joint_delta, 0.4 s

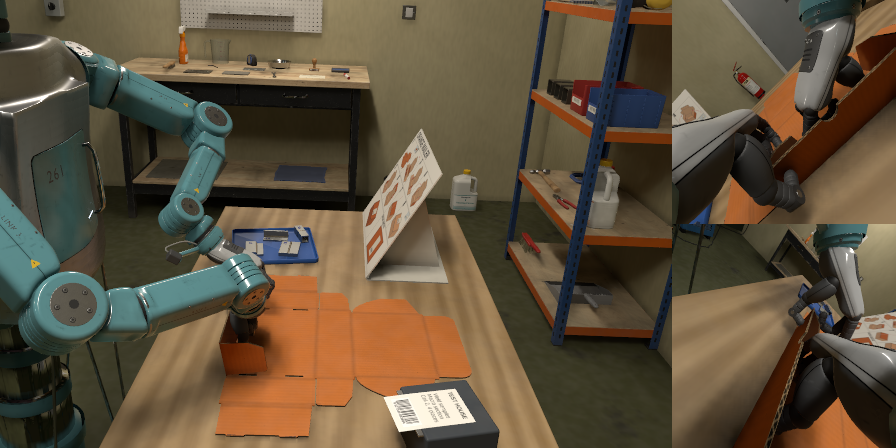R joints 43 17 -59 76 69 -61 -53, 428 -10 -2, 1 1 -100, -2 100 1, 26, tips 16 19 106, 16 75 107, 6 44 74. L joints 67 30 -111 113 4 -78 106, 424 88 36, 17 -1 -99, -99 4 -17, 23, tips 16 -18 107, 17 -67 108, 6 -44 74. Torso joints 359. Base. Camera 596 -995 657, 0 93 -38, 100 2 4

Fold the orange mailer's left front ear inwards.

R497493496479497506490507t499499502i498511505m500500500 L504492522499564489488481t502483496i502511494m500500497 B500500500
